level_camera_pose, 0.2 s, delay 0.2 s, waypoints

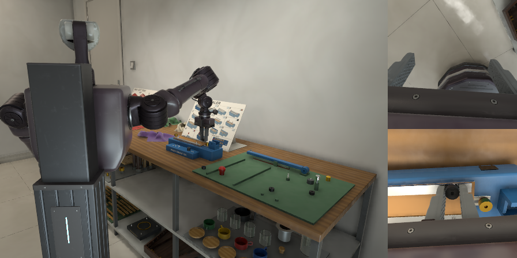R 64 390 1395, 0 100 0, 74 0 -67, 20. L -580 589 1351, 0 100 0, 100 0 6, 110. Base. Camera 1237, 0 23 97, 100 -2 0
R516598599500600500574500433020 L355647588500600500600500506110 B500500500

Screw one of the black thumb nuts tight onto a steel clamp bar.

R516598599500600500574500433026 B500499500
